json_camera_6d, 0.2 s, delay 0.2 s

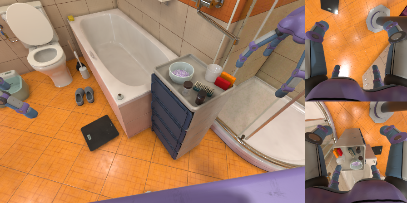R 381 -102 450, -3 61 79, -96 -25 15, 180, tips 0 -100 179, 100 0 179, 0 100 179, -100 0 179. L -404 39 334, 0 62 78, 99 -11 9, 195, tips 0 110 179, 110 0 179, 0 -110 179, -110 0 179. Camera 1523, 0 -62 -78
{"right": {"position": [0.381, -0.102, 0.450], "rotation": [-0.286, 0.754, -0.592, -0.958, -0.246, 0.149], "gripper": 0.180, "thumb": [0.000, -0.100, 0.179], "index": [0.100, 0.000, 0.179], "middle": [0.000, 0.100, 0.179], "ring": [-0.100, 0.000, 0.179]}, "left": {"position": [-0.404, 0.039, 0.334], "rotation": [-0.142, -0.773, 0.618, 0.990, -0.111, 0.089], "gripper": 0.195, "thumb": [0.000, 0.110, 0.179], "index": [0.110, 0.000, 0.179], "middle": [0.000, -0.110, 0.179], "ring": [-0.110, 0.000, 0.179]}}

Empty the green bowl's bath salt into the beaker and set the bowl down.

{"right": {"position": [0.369, -0.139, 0.496], "rotation": [-0.264, 0.805, -0.532, -0.945, -0.327, -0.025], "gripper": 0.157, "thumb": [0.000, -0.091, 0.179], "index": [0.084, 0.000, 0.179], "middle": [0.000, 0.084, 0.179], "ring": [-0.084, 0.000, 0.179]}, "left": {"position": [-0.403, 0.039, 0.334], "rotation": [-0.143, -0.773, 0.618, 0.990, -0.111, 0.089], "gripper": 0.195, "thumb": [0.000, 0.110, 0.179], "index": [0.110, 0.000, 0.179], "middle": [0.000, -0.110, 0.179], "ring": [-0.110, 0.000, 0.179]}}
